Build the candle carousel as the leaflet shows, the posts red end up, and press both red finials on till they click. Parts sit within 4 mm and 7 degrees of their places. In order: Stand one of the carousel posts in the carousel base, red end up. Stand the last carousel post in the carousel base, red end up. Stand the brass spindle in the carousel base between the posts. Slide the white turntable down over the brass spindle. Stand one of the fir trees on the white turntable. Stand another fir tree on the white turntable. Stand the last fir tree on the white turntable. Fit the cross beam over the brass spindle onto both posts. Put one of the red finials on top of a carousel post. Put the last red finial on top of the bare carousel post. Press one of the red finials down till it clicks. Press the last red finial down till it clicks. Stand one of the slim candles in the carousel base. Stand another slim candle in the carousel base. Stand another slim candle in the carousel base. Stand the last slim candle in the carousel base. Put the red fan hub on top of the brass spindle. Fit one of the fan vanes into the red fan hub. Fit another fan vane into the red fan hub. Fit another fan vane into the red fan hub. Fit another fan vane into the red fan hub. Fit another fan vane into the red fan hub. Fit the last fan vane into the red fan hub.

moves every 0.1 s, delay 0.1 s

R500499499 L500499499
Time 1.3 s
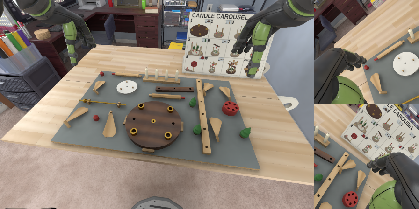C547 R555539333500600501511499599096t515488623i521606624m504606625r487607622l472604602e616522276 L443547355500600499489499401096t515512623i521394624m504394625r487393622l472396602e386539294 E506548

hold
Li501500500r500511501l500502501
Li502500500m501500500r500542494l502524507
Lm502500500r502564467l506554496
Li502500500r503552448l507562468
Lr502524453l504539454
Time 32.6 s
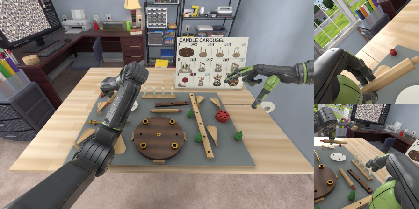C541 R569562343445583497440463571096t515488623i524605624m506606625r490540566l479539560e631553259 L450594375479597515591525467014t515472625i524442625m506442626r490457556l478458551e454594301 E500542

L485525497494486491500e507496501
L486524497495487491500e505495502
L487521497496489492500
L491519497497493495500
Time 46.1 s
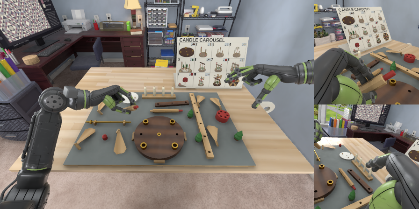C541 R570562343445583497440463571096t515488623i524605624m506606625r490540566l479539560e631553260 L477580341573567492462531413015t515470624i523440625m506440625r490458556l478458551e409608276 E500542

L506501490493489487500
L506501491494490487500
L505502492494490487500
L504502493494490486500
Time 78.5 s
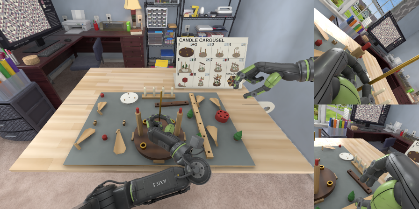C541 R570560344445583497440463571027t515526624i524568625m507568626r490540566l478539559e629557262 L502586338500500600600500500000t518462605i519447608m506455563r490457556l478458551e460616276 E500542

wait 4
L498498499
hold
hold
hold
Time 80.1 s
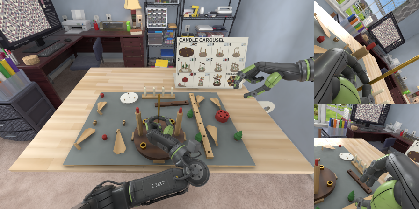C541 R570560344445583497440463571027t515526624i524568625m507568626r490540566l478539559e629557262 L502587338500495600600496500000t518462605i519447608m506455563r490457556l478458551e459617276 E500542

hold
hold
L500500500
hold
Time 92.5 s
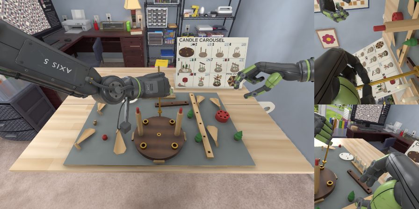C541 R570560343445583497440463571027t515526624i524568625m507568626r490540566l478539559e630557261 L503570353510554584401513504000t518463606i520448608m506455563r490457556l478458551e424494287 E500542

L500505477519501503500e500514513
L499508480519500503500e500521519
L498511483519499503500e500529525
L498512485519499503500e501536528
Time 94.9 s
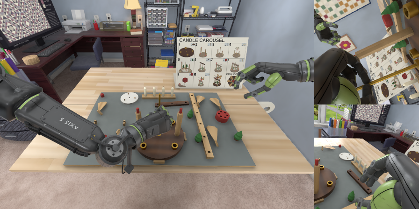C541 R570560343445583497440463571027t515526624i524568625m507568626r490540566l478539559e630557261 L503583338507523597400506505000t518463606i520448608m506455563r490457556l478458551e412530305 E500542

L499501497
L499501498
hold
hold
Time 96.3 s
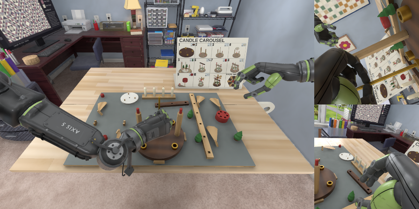C541 R570560343445583497440463571027t515526624i524568625m507568626r490540566l478539559e630557261 L502586337507523597400506505000t518463606i520448608m506455563r490457556l478458551e410536305 E500542

L499501499
L499503500499500500500
L499505500
L499504499
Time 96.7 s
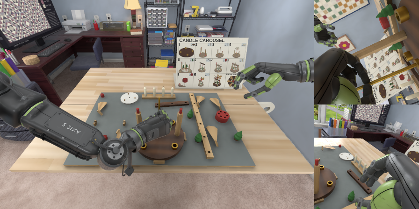C541 R570560343445583497440463571027t515526624i524568625m507568626r490540566l478539559e630557261 L502587338507524597400506505000t518463606i520448608m506455563r490457556l478458551e410536305 E500542

L499502499500500501500
hold
hold
Lt501496498i500504497
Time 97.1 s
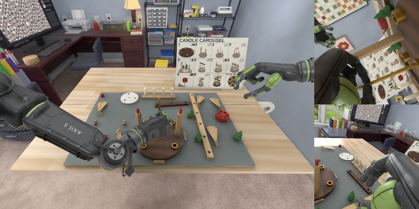C541 R570560344445583497440463571027t515526624i524568625m507568626r490540566l478539559e630557261 L503588338507524597400505505000t518463606i520448608m506455563r490457556l478458551e411537306 E500542

Lt500499499i500501499
Lt500501500i500499500
Lt500504500i500497500
Lt500506501i500495500
Lt500506502i499491500m500501505r500500503l500501501
Lt500503500m500502507r500501504l501502505
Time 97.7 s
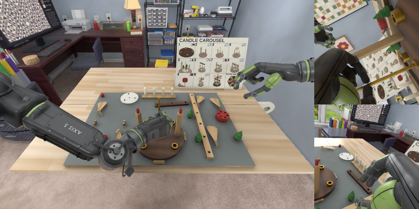C541 R570560344445583497440463571027t515526624i524568625m507568626r490540566l478539559e630557261 L503588337506524597400505505001t518466606i520445608m506455563r490457556l478458551e411537306 E500542

Li499495500m500502508r500502507l500501504
Lt499500499m500500506r500501504l500501503
Li499500500m500499504r500499503l500500502
Lm500499503r500500502
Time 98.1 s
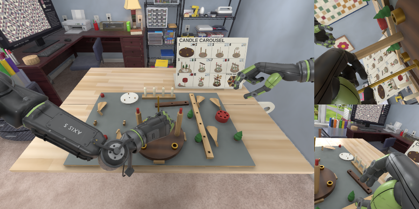C541 R570560343445583497440463571027t515526624i524568625m507568626r490540566l478539559e630557261 L503588338506524597400505505007t518469606i518437608m506457571r490459562l478460555e411537306 E500542

Lr500500502l501500502
hold
L499498497r500500502l500500502
L498493488500500499500l500500502
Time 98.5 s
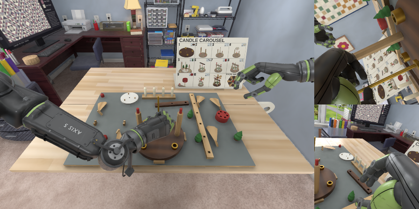C541 R570560343445583497440463571027t515526624i524568625m507568626r490540566l478539559e630557261 L502588337506524597400505505007t517469606i518437608m506457574r490459564l479460558e411537306 E500542

L497486480499500499500r500501501
L496476486498500499500e497481493
L497468497498499499500e494472490
L497463504498499498500e491469485
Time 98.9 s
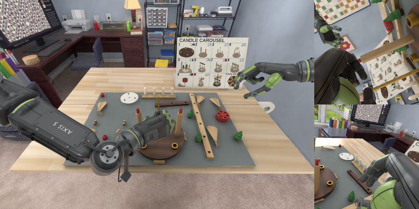C541 R570560343445583497440463571027t515526624i524568625m507568626r490540566l478539559e630557261 L502580332507526596400507505007t517469606i518437608m506457574r490460566l478460559e409533304 E500542

L497462507497499498500
L497467506
L497475504498500499500
L498487502499500499500
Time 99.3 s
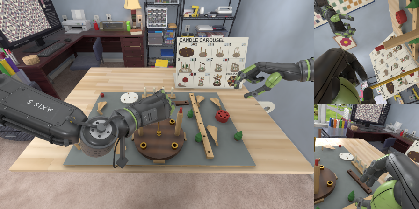C541 R570560344445583497440463571027t515526624i524568625m507568626r490540566l478539559e630557261 L501566335506529596400509504007t517469606i518437608m506457574r490460566l478460559e405520297 E500542

L499495500
hold
L499499499
hold
Lt501503505i499496506
Lt500514514i497483515
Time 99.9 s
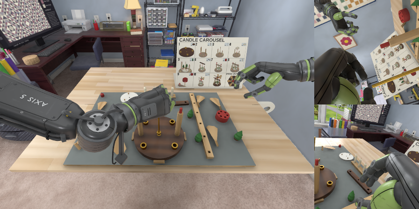C541 R570560344445583497440463571027t515526624i524568625m507568626r490540566l478539559e630557261 L501564336506529595401509503007t517469606i518437608m506457574r490460566l478460559e404518295 E500542

Lt501530518i496467516
Lt498537512i499463509
Lt499529504
Lt497515498i501489498
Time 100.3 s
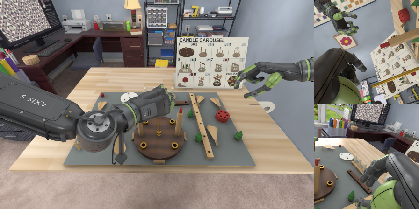C541 R570560344445583497440463571027t515526624i524568625m507568626r490540566l478539559e630557261 L501564336506529595401509503051t518496625i514405625m506456574r490460566l478460559e404518295 E500542

Lt498506498
Li500499500
hold
hold
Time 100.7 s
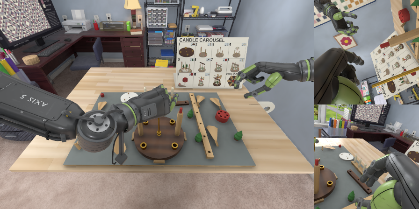C541 R570560344445583497440463571027t515526624i524568625m507568626r490540566l478539559e630557261 L501564336506529595401509503071t515512623i515394623m506456574r490460566l478460559e404518295 E500542

L497497502498498498500
L493493508496496494500
L490492513494493491500e493501496
L487494517491491489500e494502496
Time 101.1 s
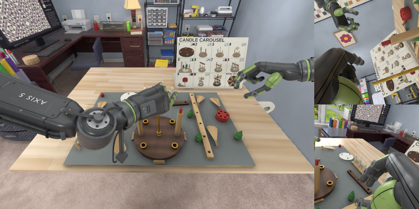C541 R570560344445583497440463571027t515526624i524568625m507568626r490540566l478539559e630557261 L500563337504532595401514500072t515512623i515394624m506456574r490460566l478460559e403518295 E500542

L486497519491490488500
L486501520491489487500
L485504521491489487500
L485505520491489488500
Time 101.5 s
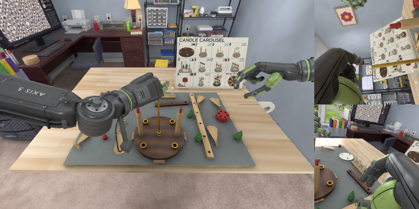C541 R570560344445583497440463571027t515526624i524568625m507568626r490540566l478539559e630557261 L494563346497545589406530482072t515512623i515394624m506456574r490460566l478460559e400522294 E500542

L485505520491490488500
L485505520491490487500e495509500
L485505520491489487500
L485505520491489488500
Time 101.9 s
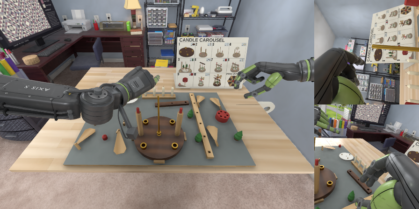C541 R570560343445583497440463571027t515526624i524568625m507568626r490540566l478539559e630557261 L488566355493558581418543463072t515512623i515394624m506456574r490460566l478460559e397527294 E500542

L485505521491489488500
L485505521491489488500
L485506520492489488500
L485505520492489487500e500506502
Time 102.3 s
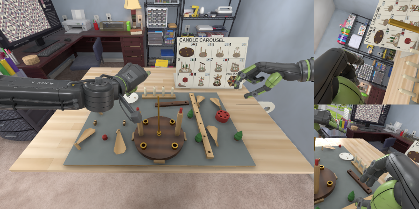C541 R570560343445583497440463571027t515526624i524568625m507568626r490540566l478539559e630557261 L481569364492570571435550443072t515512623i515394624m506456574r490460566l478460559e396531295 E500542

L484506520491489487500e501504502
L485507520492489488500
L486508519492489488500
L486510518492489488500
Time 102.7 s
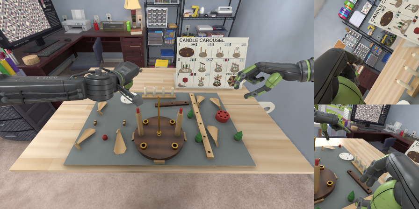C541 R570560343445583497440463571027t515526624i524568625m507568626r490540566l478539559e630557261 L475573373495580560456552427072t515512623i515394624m506456574r490460566l478460559e396534296 E500542

L487512516492489488500
L488514515492488488500
L488515515492488488500
L488516514492488488500e505508505
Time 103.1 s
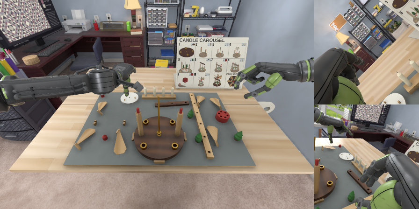C541 R570560343445583497440463571027t515526624i524568625m507568626r490540566l478539559e630557261 L470579381501588548479548414072t515512623i515394624m506456574r490460566l478460559e398538297 E500542

L489518512492488488500e505509505
L490520512492489488500e505511505
L490521512492489488500e507510506
L490520512492488488500e507512506
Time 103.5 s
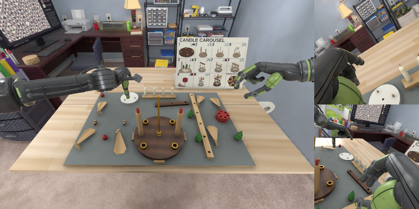C541 R570560343445583497440463571027t515526624i524568625m507568626r490540566l478539559e630557261 L466588387510592538503538407072t515512623i515394624m506456574r490460566l478460559e400542300 E500542

L490520511492488488500e506513505
L489520511492488488500e507511505
L489521512492488488500
L490521511492488488500
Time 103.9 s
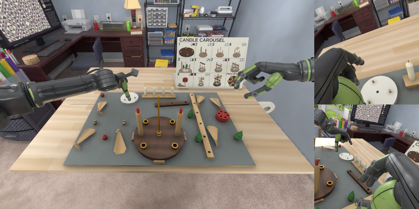C541 R570559343445583497440463571027t515526624i524568625m507568626r490540566l478539559e630556261 L462597392522593529526523406072t515512623i515394624m506456574r490460566l478460559e402547302 E500542

L490518510493489489500
L491518509494490490500
L493514507495492492500
L495509505496494495500
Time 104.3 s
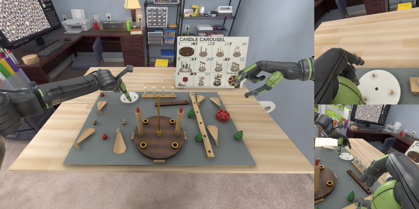C541 R570559343445583497440463571027t515526624i524568625m507568626r490540566l478539559e630556261 L459605397533592523545506411072t515512623i515394624m506456574r490460566l478460559e405552304 E500542

L496504502498497497500
hold
hold
hold
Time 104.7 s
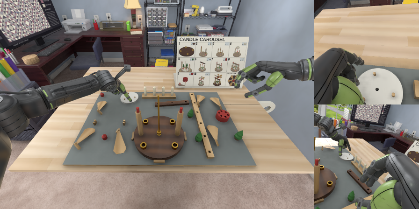C541 R570559343445583497440463571027t515526624i524568625m507568626r490540566l478539559e630556261 L458608398537591521550500413072t515512623i515394624m506456574r490460566l478460559e407554304 E500542

hold
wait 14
L503507500
L506514500
L506515501
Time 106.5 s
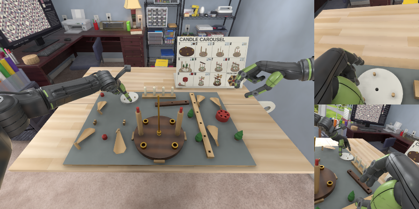C541 R570559343445583497440463571027t515526624i524568625m507568626r490540566l478539559e630556261 L459609399537591521550500413072t515512623i515394624m506456574r490460566l478460559e407554305 E500542

L504512502
L503507500
hold
hold
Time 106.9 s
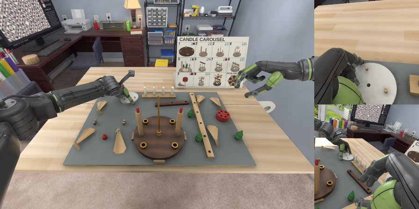C541 R570559343445583497440463571027t515526624i524568625m507568626r490540566l478539559e630556261 L461615399537591521549500413072t515513623i515394624m506456574r490460566l478460559e410557306 E500542

Lt500489502i500504502
hold
Li501500500
L498500500t500495501i500501500
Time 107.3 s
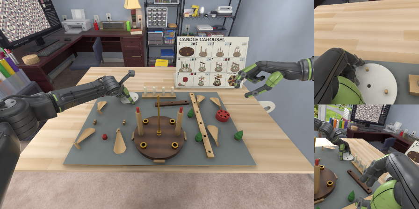C541 R570559343445583497440463571027t515526624i524568625m507568626r490540566l478539559e630556261 L461615399537590521549500413067t515509623i515397625m506456574r490460566l478460559e410557306 E500542

Lt500488502i500509502m500500499r500500499l501500499
Lt500480503i500518504m500500497r500500497l501500497
Lt500474503i500521504
Lt500473503m500500497r500500497
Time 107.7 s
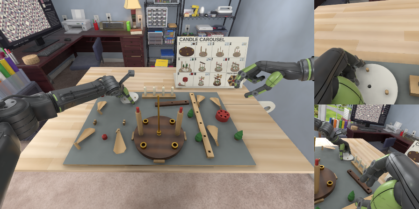C541 R570559343445583497440463571027t515526624i524568625m507568626r490540566l478539559e630556261 L461615400537590521550500413066t516509623i516399625m506456572r490460564l479460558e410557306 E500542

Lm500500497r500500497l501500498
Lm500500497l501500498
Lm500500497r500500497l500500498
Lm500500497r500499497l500500498
hold
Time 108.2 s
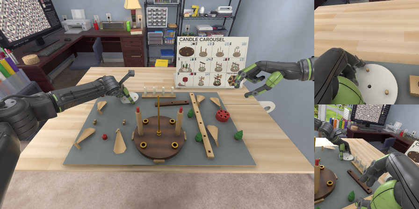C541 R570559343445583497440463571027t515526624i524568625m507568626r490540566l478539559e630556261 L461615400537590522550501413065t515508624i516400625m506456568r490460560l479460555e410557306 E500542

L499495499m500500497r500499498l500499498e501495501
L499484499e500489501
L498476496500503500500
L496476491500508500500i500510501m500499498r500499498l500499499
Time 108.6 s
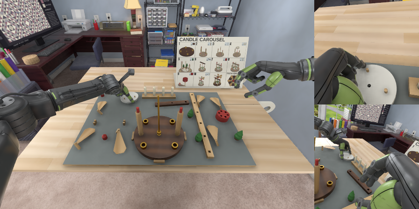C541 R570559343445583497440463571027t515526624i524568625m507568626r490540566l478539559e630556261 L461612399537591522550501413047t515496626i516411628m506456565r490459558l478460552e410555306 E500542

L495476486501513500500t500485496i500510498l500499499
L494475483501517501500t499491498i499482496m500500510r500501509l501502508
L495481485501515501500t499491498i499482496l501502508
L497490492t500499500i500494497
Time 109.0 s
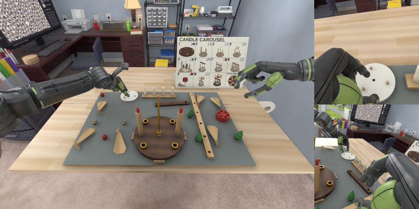C541 R570559343445583497440463571027t515526624i524568625m507568626r490540566l478539559e630556261 L459602394539591515533502406020t515474624i516423628m507456565r490459558l478459553e402551301 E500542

Lt500498500i500500499
Lt500498500i500505500
L500499499i500506500
Lt500498500i500505500
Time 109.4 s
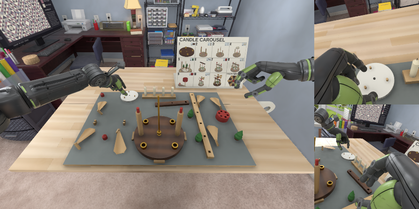C541 R570559343445583497440463571027t515526624i524568625m507568626r490540566l478539559e630556261 L459600392540591513527502404023t515472624i515412625m506456574r490460566l479461560e400550300 E500542

Lt500498500i500505500
Li500505500
Lt500498500i500505500
Lt500503500i500505500
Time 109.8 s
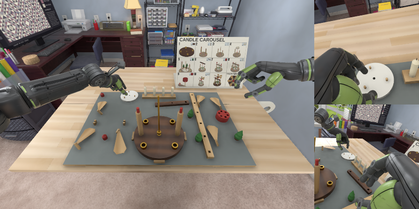C541 R570559343445583497440463571027t515526624i524568625m507568626r490540566l478539559e630556261 L459599392540591513527502404017t515469624i515419625m506456574r490460566l479461560e400550300 E500542

Li500505500
Li500505500
Lt500502500i500505500
Li500505500
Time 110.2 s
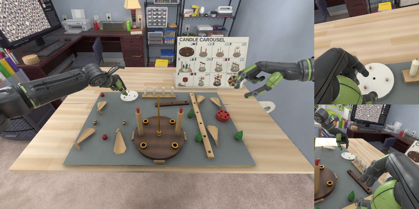C541 R570559343445583497440463571027t515526624i524568625m507568626r490540566l478539559e630556261 L459600392540591513527502404016t515472624i515425625m506456574r490460566l479461560e400550300 E500542

Lt500502500i500505500
Li500505500
Li500505500
Lt500501500i500505500
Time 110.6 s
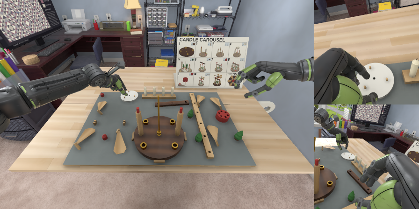C541 R570559343445583497440463571027t515526624i524568625m507568626r490540566l478539559e630556261 L459600392540591513527502404015t515474624i515431625m507456574r490460566l479461560e400550300 E500542

Li500505500
Li500505500
Li500505500
Li500506500
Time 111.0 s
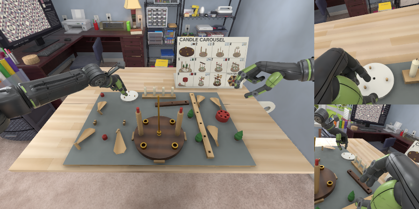C541 R570559343445583497440463571027t515526624i524568625m507568626r490540566l478539559e630556261 L459600392540591513527502404013t515474624i515437626m507456574r490460566l479461560e400550300 E500542

Li500506500
Li501506500
Li501506500
Lt501499500i501506499
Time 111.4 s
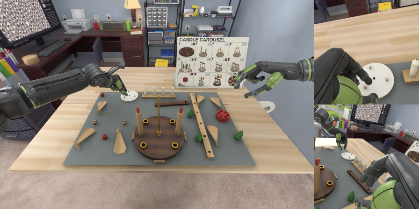C541 R570559343445583497440463571027t515526624i524568625m507568626r490540566l478539559e630556261 L459600392540591513527502404010t515474624i516444626m507456574r490460566l479461560e400550300 E500542

Lt501490499i502509497m500500499r500500499l500500499
Lt500495500i500502499m500500501r499500500l500501500
Lt500495500
Lt499497501l500500501
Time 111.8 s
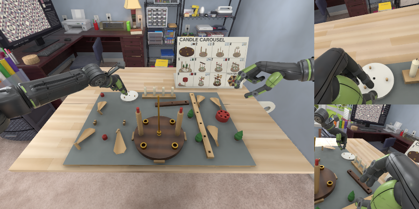C541 R570559343445583497440463571027t515526624i524568625m507568626r490540566l478539559e630556261 L459600392540591513527502404000t515468624i518452624m507456573r490460566l479461559e400550300 E500542

Lt500496501i500499501
Lt500498500i500498501r501500500
L498504504500497500500t500512500i498479501
L497510510500494499500t500524500i498472501
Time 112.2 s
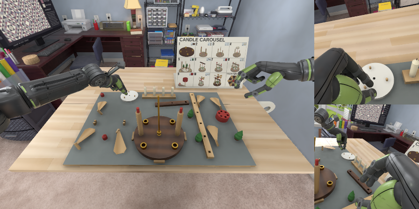C541 R570559343445583497440463571027t515526624i524568625m507568626r490540566l478539559e630556261 L459600392540591513527502404000t515465625i517448626m507456575r490460566l479461560e400550300 E500542

L497515515499491499500t500534500i499460499
L496517517499490499500t500535498i500463497
L497515514499491499500t500525498i500474497
L497510510500493500500t500514498i500487498
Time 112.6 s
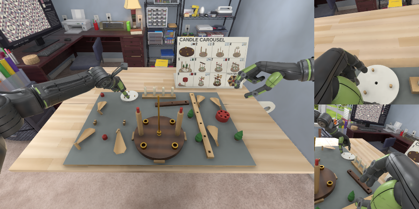C541 R570559343445583497440463571027t515526624i524568625m507568626r490540566l478539559e630556261 L458606399539591517539501408051t515498625i515408626m507456575r490460566l479461560e405553304 E500542

L498505505500496500500i500496499
L498501501
hold
hold
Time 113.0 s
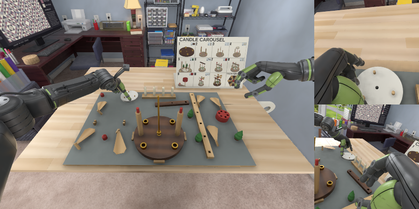C541 R570559343445583497440463571027t515526624i524568625m507568626r490540566l478539559e630556261 L457609402538591519545500411071t515512623i515396624m507456575r490460566l479461560e409555305 E500542

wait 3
L500499499
hold
hold
L503506501501500500500
L506512502
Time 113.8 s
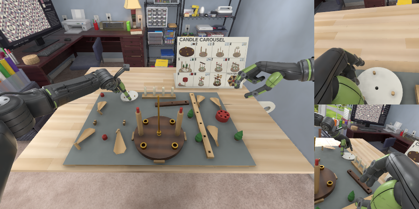C541 R570559343445583497440463571027t515526624i524568625m507568626r490540566l478539559e630556261 L457609402538591519545500411071t515512623i515396624m507456575r490460566l479461560e409555305 E500542

L506514502501500501500
L504512501
L502506500
L500501499
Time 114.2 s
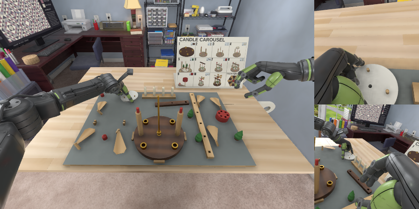C541 R570559343445583497440463571027t515526624i524568625m507568626r490540566l478539559e630556261 L460615403537591520545501411071t515512623i515396624m507456575r490460566l479461560e412558307 E500542

hold
Lt500495501i500505501
hold
Lt500494502i500499500
